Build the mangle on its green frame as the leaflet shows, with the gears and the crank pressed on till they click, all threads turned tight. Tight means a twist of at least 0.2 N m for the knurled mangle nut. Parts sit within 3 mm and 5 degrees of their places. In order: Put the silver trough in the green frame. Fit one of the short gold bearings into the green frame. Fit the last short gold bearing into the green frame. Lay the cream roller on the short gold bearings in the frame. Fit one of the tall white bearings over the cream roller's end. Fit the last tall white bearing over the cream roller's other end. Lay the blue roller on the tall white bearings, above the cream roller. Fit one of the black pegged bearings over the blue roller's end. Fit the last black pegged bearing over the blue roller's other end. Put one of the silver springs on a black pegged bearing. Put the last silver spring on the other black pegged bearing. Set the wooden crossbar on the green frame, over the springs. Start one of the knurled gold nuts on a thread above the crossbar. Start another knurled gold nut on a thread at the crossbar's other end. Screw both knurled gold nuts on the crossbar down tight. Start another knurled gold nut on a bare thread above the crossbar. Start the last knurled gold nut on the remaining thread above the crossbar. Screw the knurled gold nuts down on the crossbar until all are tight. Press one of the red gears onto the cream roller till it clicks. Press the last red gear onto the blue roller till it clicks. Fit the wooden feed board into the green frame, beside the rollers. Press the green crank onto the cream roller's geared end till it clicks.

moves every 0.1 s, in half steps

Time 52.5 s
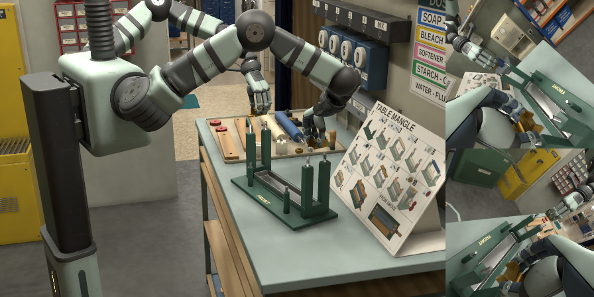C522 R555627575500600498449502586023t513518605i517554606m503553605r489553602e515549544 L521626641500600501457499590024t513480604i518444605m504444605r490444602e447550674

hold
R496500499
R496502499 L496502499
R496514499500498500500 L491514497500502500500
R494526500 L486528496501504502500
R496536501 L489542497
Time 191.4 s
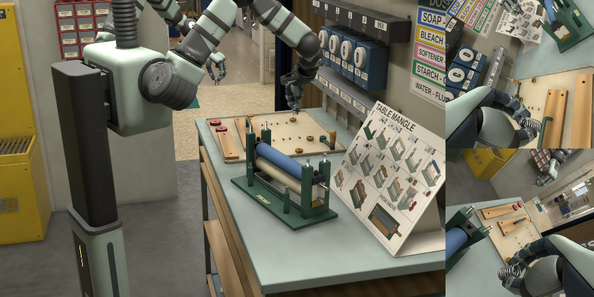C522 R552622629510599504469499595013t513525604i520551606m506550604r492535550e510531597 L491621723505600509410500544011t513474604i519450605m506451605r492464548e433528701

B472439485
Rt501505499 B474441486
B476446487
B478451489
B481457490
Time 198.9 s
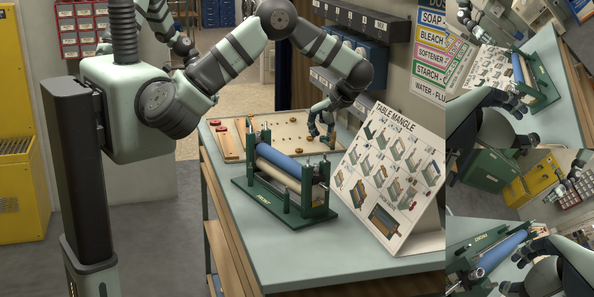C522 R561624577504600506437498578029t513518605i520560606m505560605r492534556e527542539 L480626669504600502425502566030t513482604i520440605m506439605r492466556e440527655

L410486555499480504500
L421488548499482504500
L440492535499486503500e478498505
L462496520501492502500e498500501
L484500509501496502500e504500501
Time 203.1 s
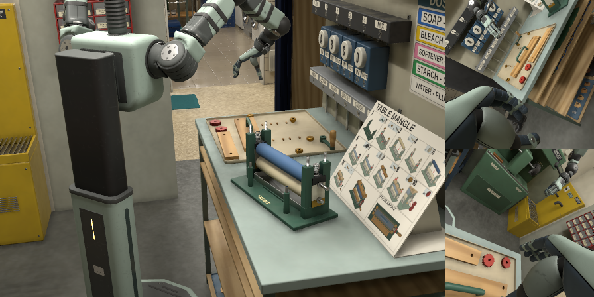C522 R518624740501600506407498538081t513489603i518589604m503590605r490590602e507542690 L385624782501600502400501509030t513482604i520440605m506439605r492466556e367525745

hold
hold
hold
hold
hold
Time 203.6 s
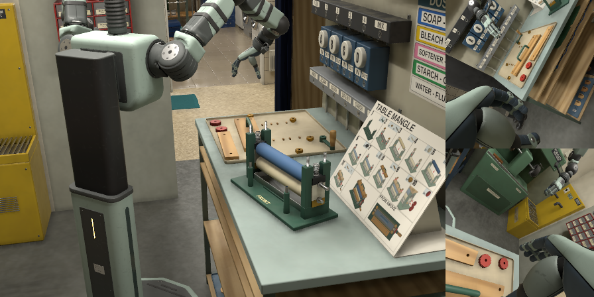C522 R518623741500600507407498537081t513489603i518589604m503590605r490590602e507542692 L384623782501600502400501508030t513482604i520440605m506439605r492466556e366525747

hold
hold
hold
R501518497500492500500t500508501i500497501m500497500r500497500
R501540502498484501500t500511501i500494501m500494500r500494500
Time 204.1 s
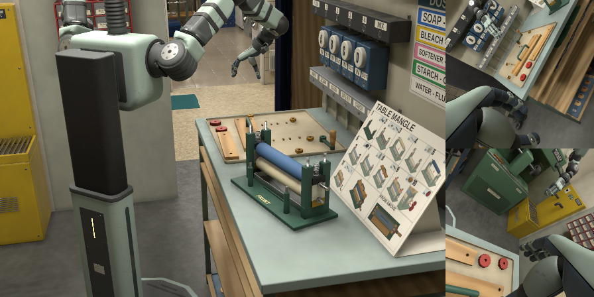C522 R518625742500600507406498535081t513491603i518589604m503589605r490589602e507543693 L384623782501600502400501508030t513482604i520440605m506439605r492466556e366525747

R504560505496478499500t500513501i500491501m500491500r500491500
R504572505496472499500t500512500i500490500m500489500r500490500
R503580503496468499500t500511500i500490500m500489500r500489500
R505584503497468499500t500511500i500490500m500489500r500489500
R503582503497468499500t500511500i500489500m500489500r500489500
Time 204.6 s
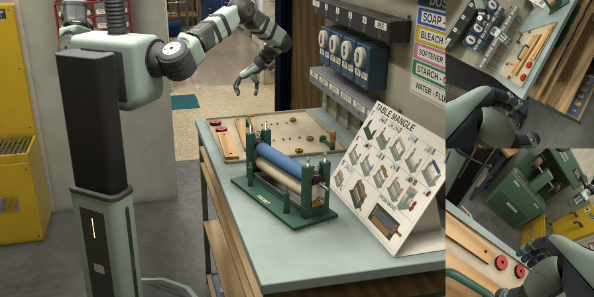C522 R519644743499600503400499510051t513510604i518573605m503574605r490573602e513560701 L384623782501600502400501508030t513482604i520440605m506439605r492466556e366525747

R503574503497470499500t500512500i500489500m500489500r500489500
R503558503497476499500t500509500i500489500m500489500r500489500
R503542501497484499500t500503500i500495500r500495500
R499522498t500502500i500495500m500495500r500495500
R499508498500498500500m500499500r500496500
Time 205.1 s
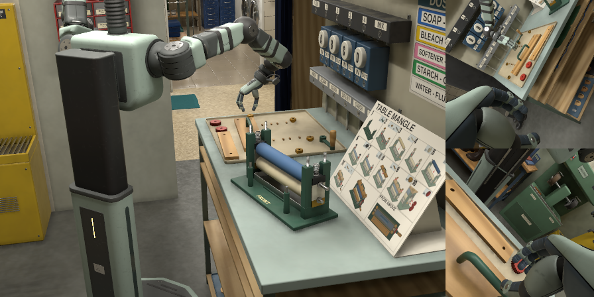C522 R520657744499600500400499491027t513520604i518560605m503559605r490561603e516575705 L384624782501600502400501508030t513482604i520440605m506439605r492466556e366525747

Rt501513497i500491498m500497499
Rt500501500i500498500m500498500
R499504496t501508498i500494499m500496499
R498524492t500497501i500502501m500500501
R498546486498500501500t500496501
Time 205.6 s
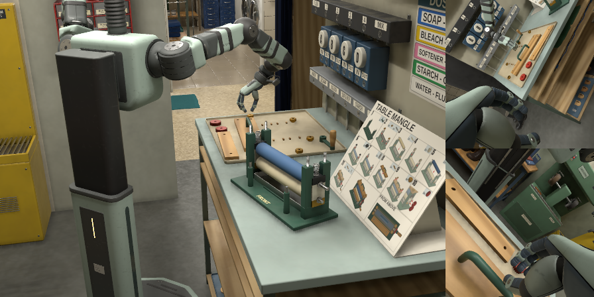C522 R520659743499600500400499491015t513528603i518554605m503556605r490557602e516577705 L384623782501600502400501508030t513482604i520440605m506439605r492466556e366525747

R500566485t499494501m500501500
R501574489
R500560494
R499538496
R499518498
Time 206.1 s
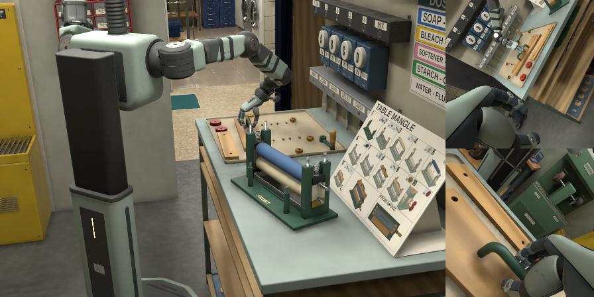C522 R520674741499600499400499491022t513522604i518556605m503557605r490557602e516588706 L384624782501600502400501508030t513482604i520440605m506439605r492466556e366525747

hold
hold
hold
Rt500503500i500496500m500497500r500496500
Rt500505500i500495500m500496500r500494500
Ri500494500m500496500r500494500
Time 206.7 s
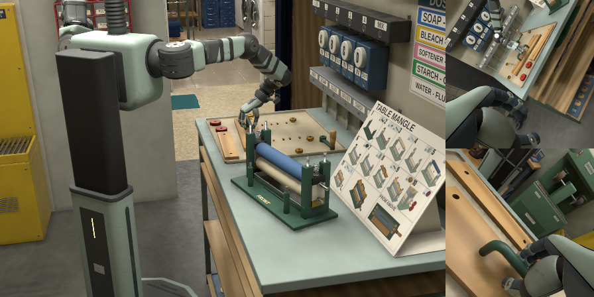C522 R520675741499600499400499491018t513524604i518553606m503555605r490554603e516589706 L384624782501600502400501508030t513482604i520440605m506439605r492466556e366525747

Rt500504500i500494500m500496500r500494500
Rt500504500i500494500m500496500r500494500
Ri500494499m500496500r500494500
Rt500504500i500494499m500496500r500494499
Rt500504500i500495500m500496500
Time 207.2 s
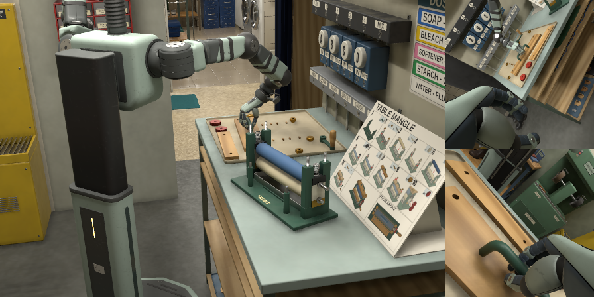C522 R520675741499600499400499491003t513530604i518544605m503548605r490544602e516589706 L384624782501600502400501508030t513482604i520440605m506439605r492466556e366525747

Rt500504500m500496500
Rt500504500i500499500m500495500
Rt500499500i499499499m500495500r500499500
Rt501512496i499490497m500498499r500496500
R499490498t503525488i498484493m501496497
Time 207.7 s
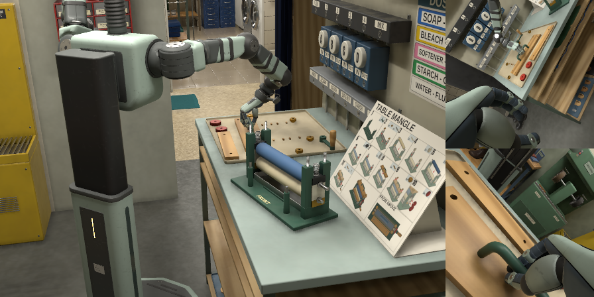C522 R520675741499600499400499491000t513532604i518542605m503542604r490541602e516589706 L384624782501600502400501508030t513482604i520440605m506439605r492466556e366525747

R499472498t505534480i498480489m501494495
R497446499t505530482
R497418497t505527484i497480489r501495497
R500404492500506500500t505525486r502493496
R503402484500516500500i497479489
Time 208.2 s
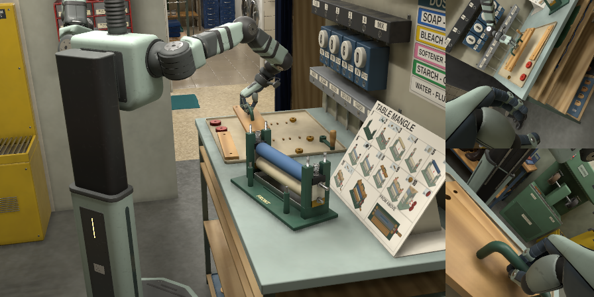C522 R520657741499600499400499494000t512538602i518542605m504541603r490538601e515575705 L384624782501600502400501508030t513482604i520440605m506439605r492466556e366525747

R507412477500526500500r501497498e498410467
R508430472500534500500r500498499e498416461
R508444470501536502500r500499499
R509448470500538500500
R511446469500538500500
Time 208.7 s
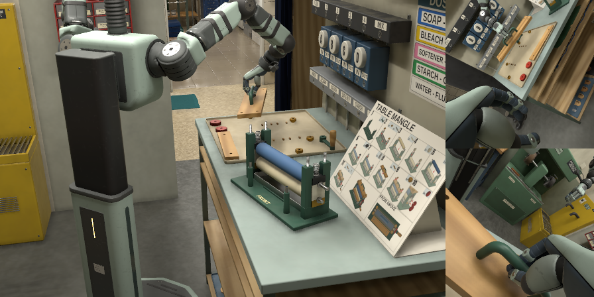C522 R523641734499600500403499523000t512537602i518542605m504541602r490539601e514554696 L384623782501600502400501508030t513482604i520440605m506439605r492466556e366525747

R509446470500538500500
R509448468500538500500
R509448468500536500500
R509446470500536500500
R509446470500538500500
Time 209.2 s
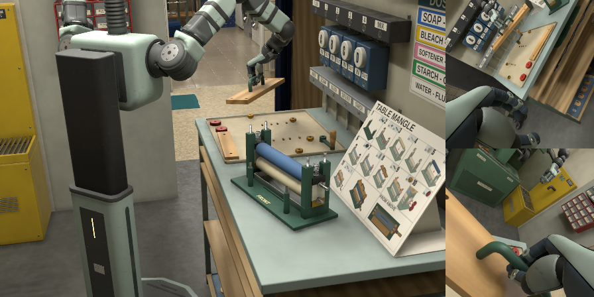C522 R526627727499600500416499555000t512538602i518542605m504541602r490539601e509539685 L384623782501600502400501508030t513482604i520440605m506439605r492466556e366525747

R509448470500538500500
R509450470499536498500e469460468
R507456475499530498500t506525486i497478488
R505466482500524500500
R503478489500514500500
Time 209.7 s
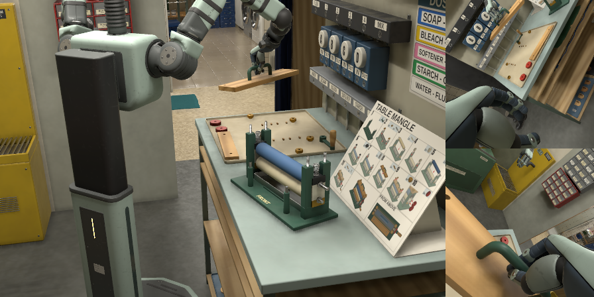C522 R528615720499600501437499577000t512537602i518542605m504541602r490539601e502530676 L384624782501600502400501508030t513482604i520440605m506439605r492466556e366525747

R502490493500506500500
hold
hold
hold
B500501498
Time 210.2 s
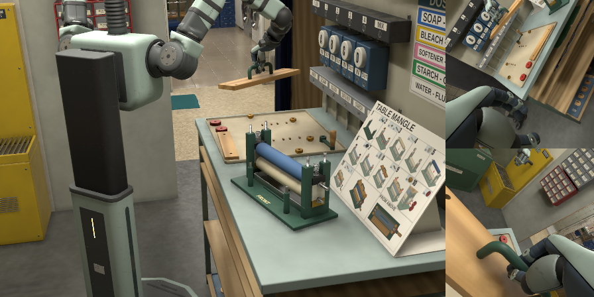C522 R529614720499600500439499579000t512537602i518542605m504541602r490539600e502529675 L384624782501600502400501508030t513482604i520440605m506439605r492466556e366525747

B501504491
B502508480
B502512469
B503517459
B505521450
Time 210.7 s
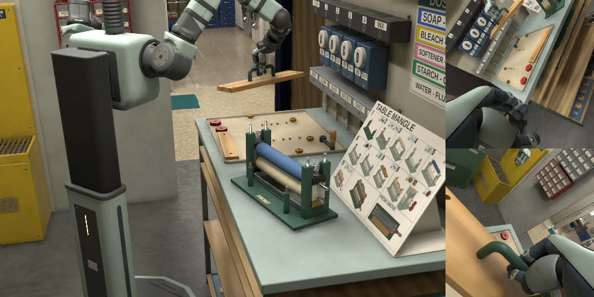C522 R529614711499600501447499585000t512537602i518542605m504541602r490539600e498529670 L392623788501600502402501519030t513482604i520440605m506439605r492466556e369525754

Rt506524487i497477487r500499500 B506524441
B506526434
B507528429
R497498497 B507530425
B508531421
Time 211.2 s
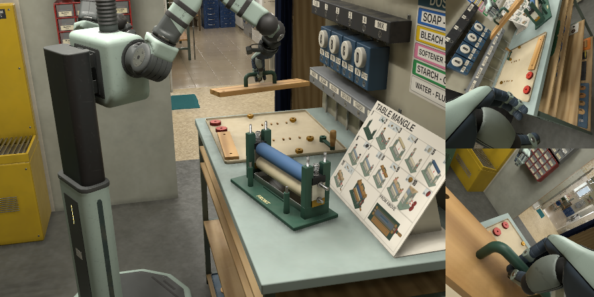C522 R526614689499600501471499596000t512537602i518541605m504541602r490539601e486529658 L413623799502600502410501543030t513482604i520440605m506439605r492466556e382525771

Ri497478488r500497499 B508532419
B508532419
B508532421
B508531424
B507529428
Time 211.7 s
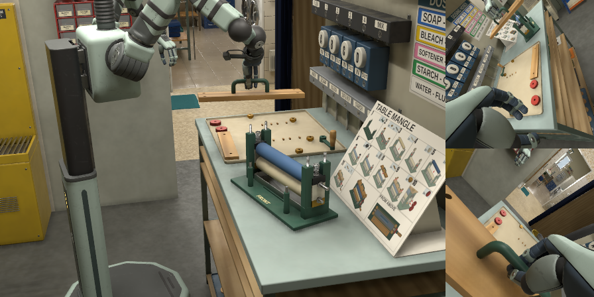C522 R516614667500600501500499600000t513537602i518542605m504540602r490538601e469529649 L440624805502600501426501568030t513482604i520440605m506439605r492466556e402525787

B506526434
B506524440
B505521448
B504517457
B502513468
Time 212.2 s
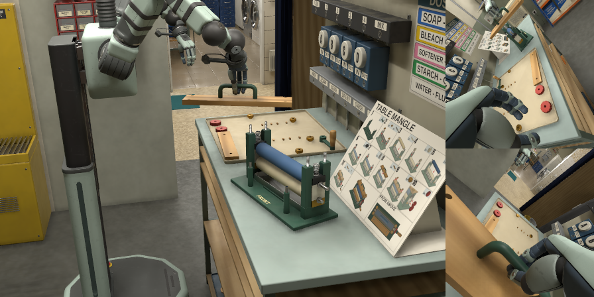C522 R506614655500600501518499598000t513537602i518542605m504540602r490538601e455529645 L457624805502600501440501580030t513482604i520440605m506439605r492466556e419525795

B501509478
B501504489
Rt506524487i497477487r501497499
hold
hold
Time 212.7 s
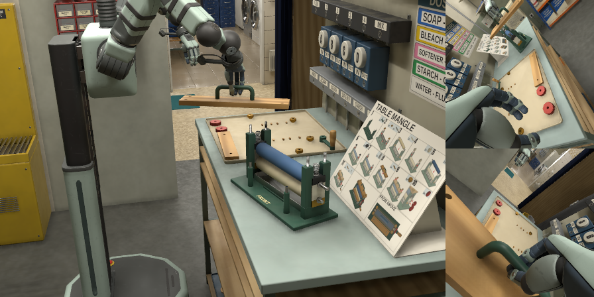C522 R504614652500600501522499597000t513537602i518541605m504540602r490538601e452529645 L461623804502600501443501582030t513482604i520440605m506439605r492466556e422525796

hold
R497498499
R507500489500508500500
R518504476502516499500
R530506461501524497500
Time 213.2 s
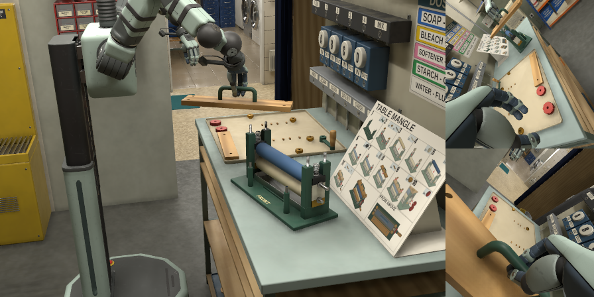C522 R507615649500600502530498595000t513537602i518541605m504540602r490538601e452530643 L461624804502600501443501582030t513482604i520440605m506439605r492466556e422525796

R537508451501530497500
R542506447503534497500
R542508447503534497500
R542508447503534497500
R544508447501536497500
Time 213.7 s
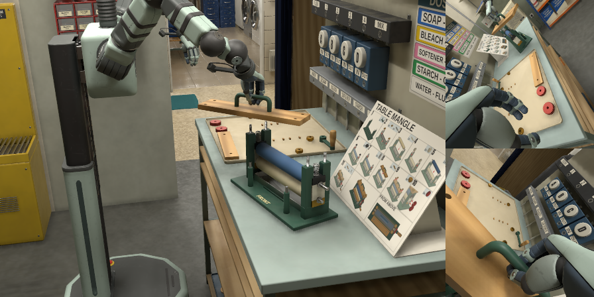C522 R519617635503600504557495582000t513537602i518541605m504540602r490538601e454535634 L461623804502600501443501582030t513482604i520440605m506439605r492466556e422525796

R544506447501536497500
R543508449501534496500
R543508449501534496500
R542508447501534496500
R542506447501536496500
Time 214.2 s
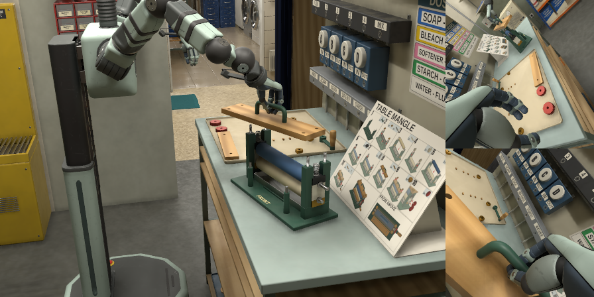C522 R531620621506600504580492559000t513537602i518541605m504540602r490538601e457541628 L461623804502600501443501582030t513482604i520440605m506439605r492466556e422525796

R541506450501534496500
R536508455501530497500t506523488i497477487r501496498
R529510464501524497500
R517520480501514497500
R504528492499506498500
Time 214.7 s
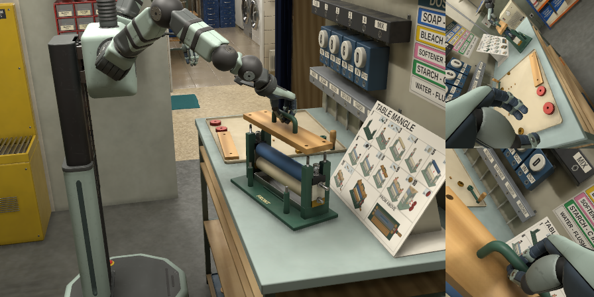C522 R540625611509600504591490541000t513537603i518542605m504540602r490537601e460547625 L461623804502600501443501582030t513482604i520440605m506439605r492466556e422525796

R497518499
hold
hold
R496498501
hold
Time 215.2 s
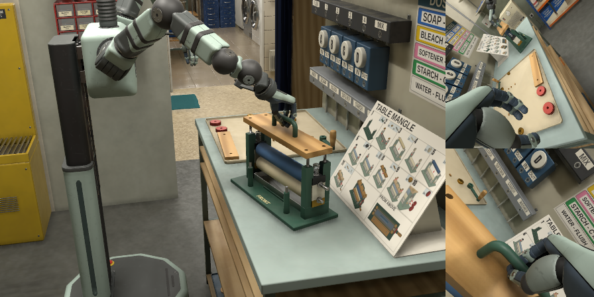C522 R540626611509600503591490540000t513537603i518542605m504540602r490537601e460548624 L461623804502600501443501582030t513482604i520440605m506439605r492466556e422525796

R498498501
R501496502499498498500
R501494502501496497500
R498496501
hold
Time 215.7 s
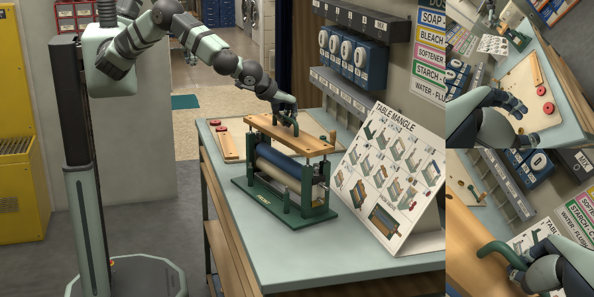C522 R540626611510599504590489542000t513537603i518542605m504540602r490537601e460549624 L461623804502600501443501582030t513482604i520440605m506439605r492466556e422525796

hold
hold
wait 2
R496496501
hold
R497496503
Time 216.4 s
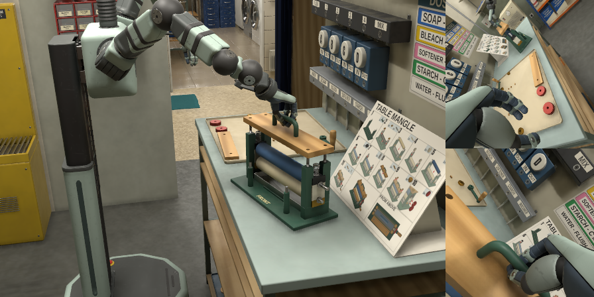C522 R540626611510599504590489542000t513537603i518542605m504540602r490537601e460549624 L461623804502600501443501582030t513482604i520440605m506439605r492466556e422525796

hold
hold
R498502501
R497506499
R497510499
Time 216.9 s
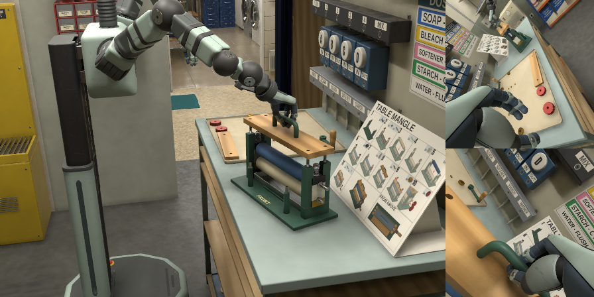C522 R540627611510599504590489542000t513537603i518542605m504540602r490537601e461549623 L461623804502600501443501582030t513482604i520440605m506439605r492466556e422525796

R498510501
R498510501
R498512501
R496516501
R496518501t507523489i497476486r500498498
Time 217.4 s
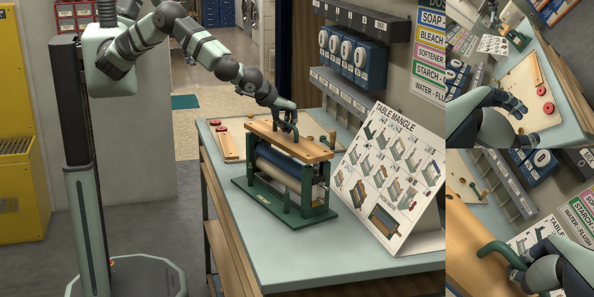C522 R540631611510599504590489542000t513537603i518542605m504540602r490537601e462551623 L461623804502600501443501582030t513482604i520440605m506439605r492466556e422525796

R496518501
R498514501
R499506503t507524488r500499500
hold
R496498501
hold
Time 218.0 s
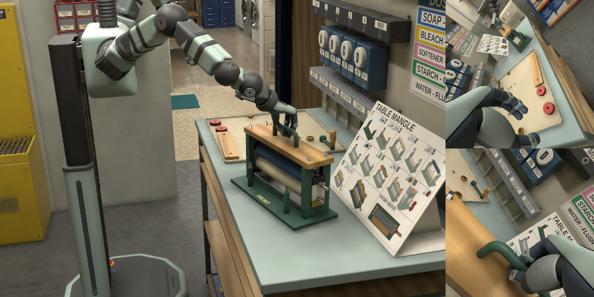C522 R540634611510599504590489542000t513536603i518541605m504540602r490538601e463553623 L461623804502600501443501582030t513482604i520440605m506439605r492466556e422525796

R498500501t505518492i498482491m500498499
Rt502506498i499494498m500499500r500499500
Rt500499500i500501500m500501500r500501500
hold
Ri500500499m500501500r500501500
R496502499t500501499i500502500m500502500r500502500
Rt500499499i500505500m500503500r500504500
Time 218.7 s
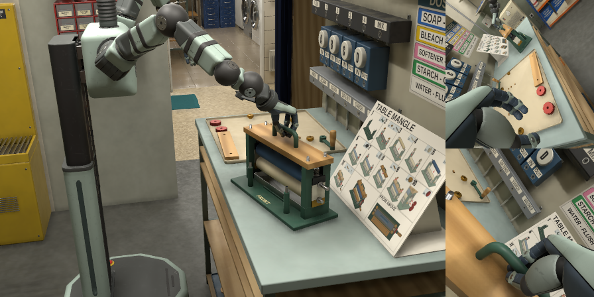C522 R540634611510599504590489542000t513532603i518544606m504542602r489539601e463553623 L461624804502600501443501582030t513482604i520440605m506439605r492466556e422525796

Rt500494500i500510499m500508501r500509500
Rt500487501i500517497m500513502r499514501
Rt500485501i500517497m499515502r500516501
Rt500486501i500513500m499515502r500517501
Rt500492500r501511500
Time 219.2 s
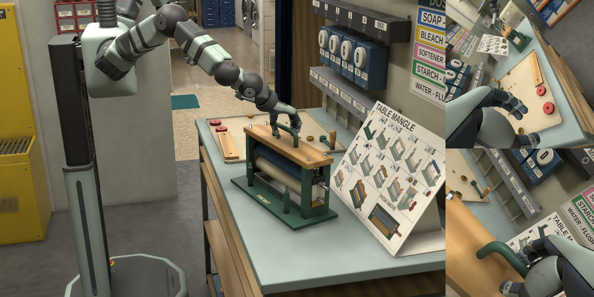C522 R540634611510599504590489542029t513518604i518562604m504558605r489558602e463553623 L461623804502600501443501582030t513482604i520440605m506439605r492466556e422525796

Rt500497500
Rr500502500
R498496501 L500500500500498500500
R498482501 L518494497500492500500
R498468501 L539488490500484500500
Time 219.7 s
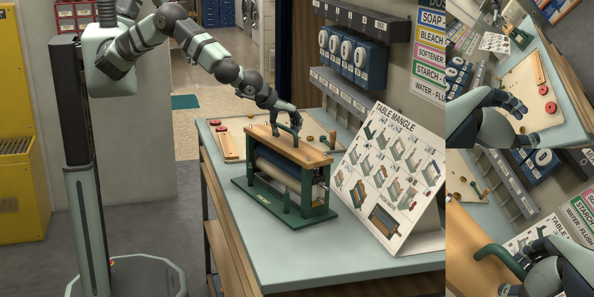C522 R540633611510599504590489542036t513515604i518564605m503563605r489564602e463552623 L463623804502600501441501581030t513482604i520440605m506439605r492466556e422525795

R496456501 L560482485500474500500
R496448501 L574476483500466500500
R495444504 L581472483499464498500
R492446513 L578474482497466499500
R477460541499500503500 L560480485497472499500
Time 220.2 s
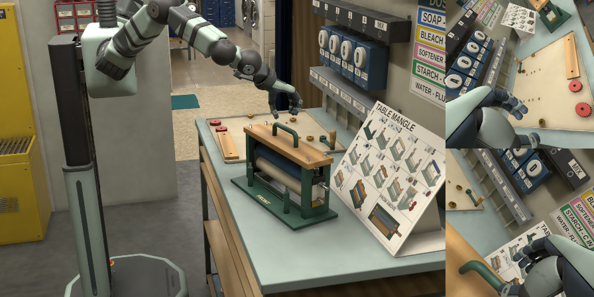C522 R539618613510599504590489542036t513515604i518564605m503563605r489564602e458545625 L484616799501600501419500559030t513482604i520440605m506439605r492466556e425523788

R461478569 L543486491499480498500
R449490587 L522492497499490498500
R445496592499500503500
R446498596
R446498596499500503500
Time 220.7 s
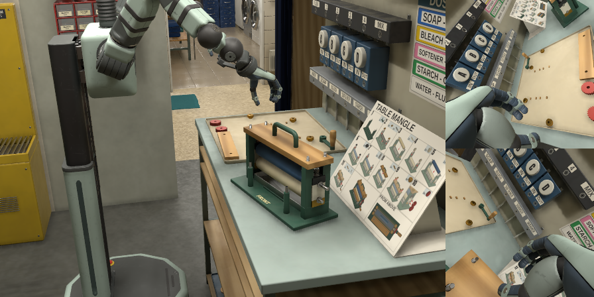C522 R526616637508600503590491542036t513515604i518564605m503563605r489564602e452530641 L488615798501600501415501553030t513482604i520440605m506439605r492466556e426523786

R446498596499500503500
R446498594499500504500
R447498592
R449496587
R459498569501498502500
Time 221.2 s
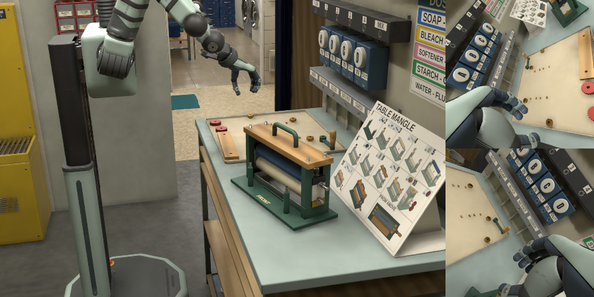C522 R513615661506600502591493542036t513515604i518564605m503563605r489564602e443521660 L488615798502600501416501554030t513482604i520440605m506439605r492466556e426523786

R471500549
R485502526501500502500
hold
hold
hold
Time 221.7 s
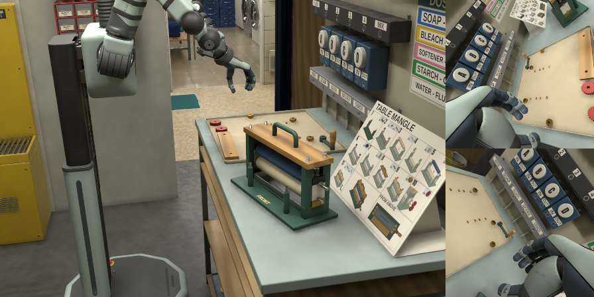C522 R510615666505600502591494542036t513515604i518564605m503563605r489564602e440520665 L488615798502600501416501554030t513482604i520440605m506439605r492466556e426523786

hold
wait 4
Rt500499500i500501500
Rt500494501i500507501m500504500r500496499
Rt500485501i501516501m501513501r501482489
Rt500479500i502519500m501521501r502472472
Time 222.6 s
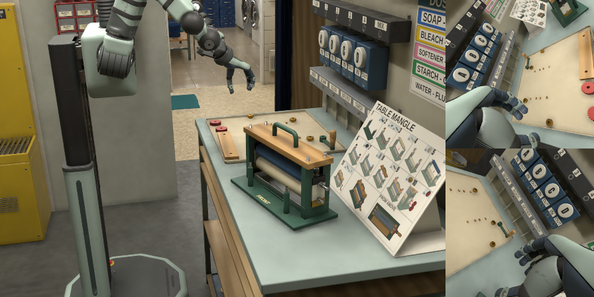C522 R510615666505600502591494542055t512505605i518575607m504571606r490551596e440520664 L488615798502600501416501554030t513482604i520440605m506439605r492466556e426523786

Rt500481498i502517498m502521500r502475461
Rt500488498i501510498m501514499r501489468
Rr501498481
hold
Rr500500497
